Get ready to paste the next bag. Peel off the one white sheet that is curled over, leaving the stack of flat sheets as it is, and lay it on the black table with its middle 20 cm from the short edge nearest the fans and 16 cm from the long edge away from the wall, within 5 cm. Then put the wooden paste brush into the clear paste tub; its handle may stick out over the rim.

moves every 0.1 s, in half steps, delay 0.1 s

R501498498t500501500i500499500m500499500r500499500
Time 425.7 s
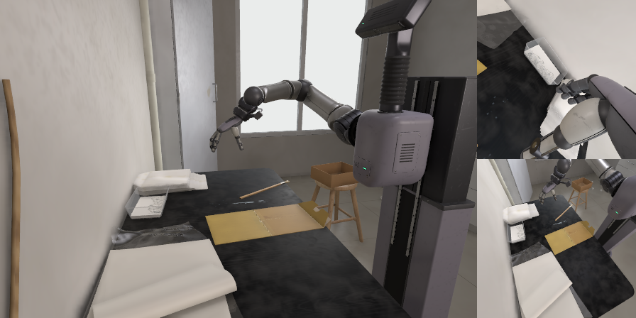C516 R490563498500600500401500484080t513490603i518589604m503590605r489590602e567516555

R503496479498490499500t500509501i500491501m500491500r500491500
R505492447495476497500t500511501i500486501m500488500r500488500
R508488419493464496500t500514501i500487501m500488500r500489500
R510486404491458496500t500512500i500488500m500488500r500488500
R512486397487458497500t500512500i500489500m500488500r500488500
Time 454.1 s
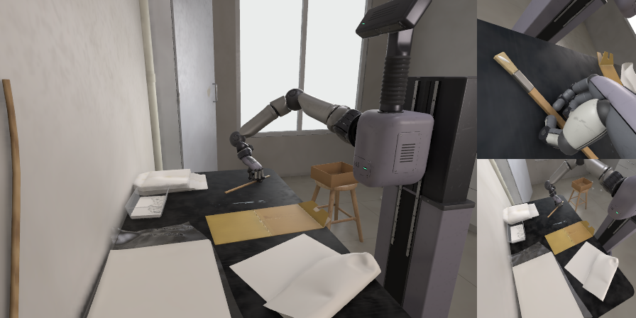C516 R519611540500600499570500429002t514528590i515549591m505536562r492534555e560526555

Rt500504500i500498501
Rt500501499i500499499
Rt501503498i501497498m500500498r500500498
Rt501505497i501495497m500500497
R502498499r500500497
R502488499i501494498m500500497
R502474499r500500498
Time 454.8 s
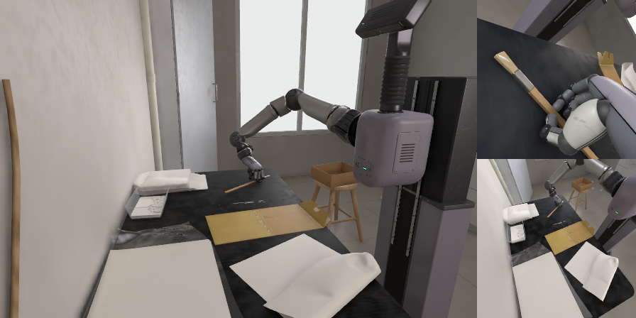C516 R519611540500600500570500429001t515529590i516548591m505537559r492534553e561525555

R502456499t501506498m500500497r500500498
R499440496500502500500r500500498
R494428493500506500500
R484428488498514499500m500500498r500500498
R472442479494526502500
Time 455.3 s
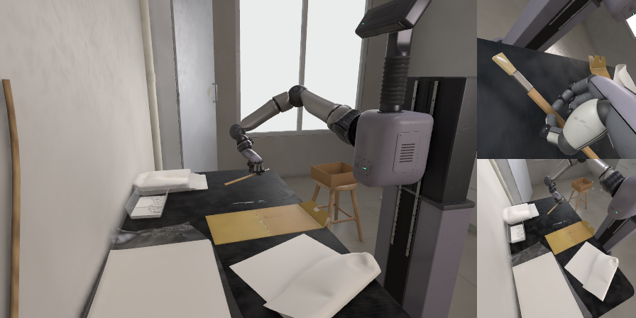C516 R518599539499600499568500427000t515529590i516548591m505537556r492534550e565520555

R461460471490534503500
R456470466488540503500i501494497m500501498r500501498
R453474463486542504500
R451476463486544504500
R451476463486544504500
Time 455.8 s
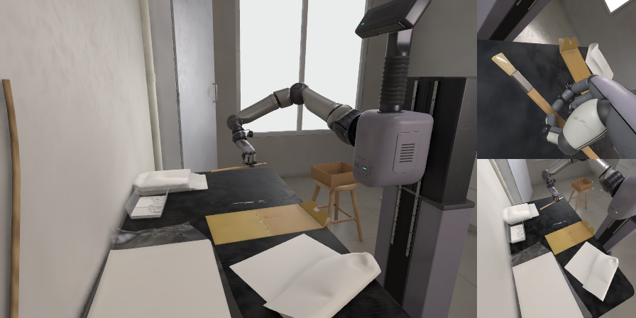C516 R510592534497600493548495413001t515529590i516548591m505537553r492535548e564520555

R451476463488544503500r500501499
R453476463488544503500
R453476463487544506500
R451476463487544506500
R449476462487544506500
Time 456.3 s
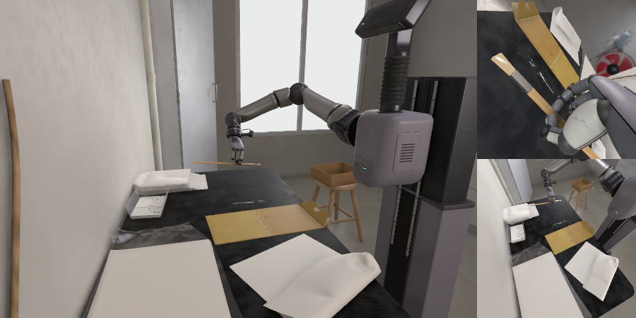C516 R498586525491599486516487402001t515529590i516547591m505538553r492536547e564520555

R444480461489544505500
R442482460489542507500
R437486457490542509500
R430488456490542509500
R426492454490544511500
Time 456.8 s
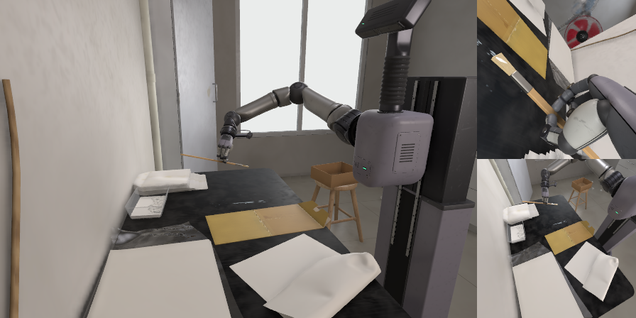C516 R485582516481596481484478404001t515529590i516547591m505538553r492536547e563519554

R419494453490544511500
R414496450493544512500
R410500449493542514500
R404502449495542514500
R401506446496542516500
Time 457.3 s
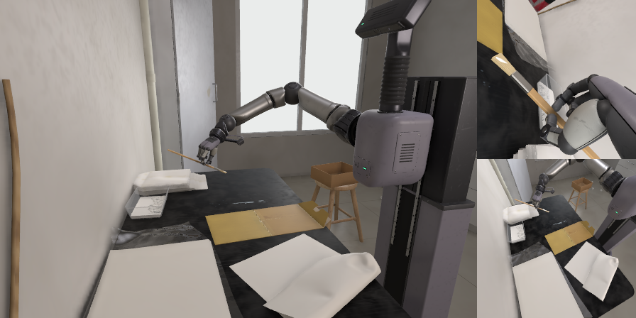C516 R466581506467593484455470416001t515529590i516547591m505538553r492536547e556519548

R396508445496544516500
R396508445496544516500
R394508445496544516500
R394508443496544518500
R394508443496544518500
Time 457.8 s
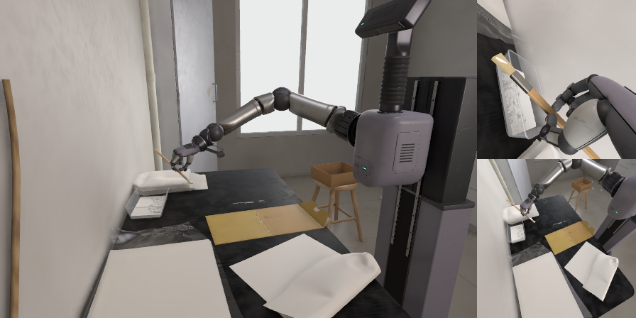C516 R440583494453588495432460438001t515529590i516547591m505538553r492536547e539526530

R394510443496544516500
R415506452497534513500
R452500467
R484496486500508506500
R497494497
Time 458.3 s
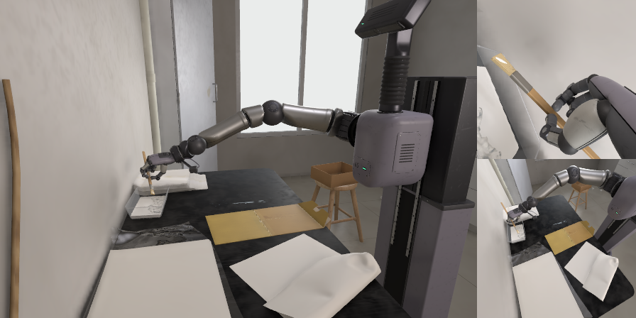C516 R421585484446584506423453458001t515529590i516547591m505538553r492536547e531534509

hold
hold
hold
hold
hold
R504496499
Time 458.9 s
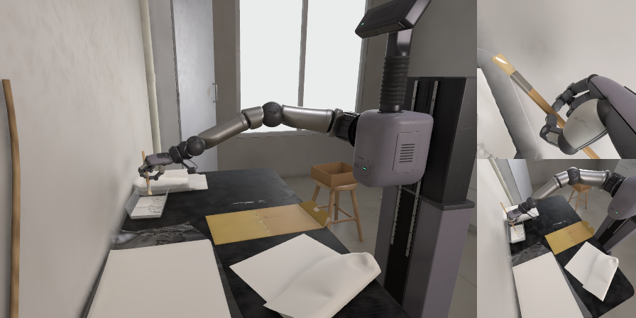C516 R421585484445583506423452459001t515529590i516547591m505538553r492536547e531535509

hold
R504496499
R504496499
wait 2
R499516498
R495536497
